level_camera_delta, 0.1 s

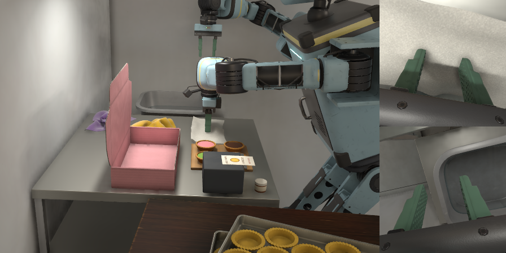R 82 336 1774, -1 99 -13, -100 0 3, 44. L 85 563 1523, 0 100 -1, 3 1 100, 45. Base. Camera 580, 1 35 94, 100 -3 0

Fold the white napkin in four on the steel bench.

R500500500 L500506500 B500500500
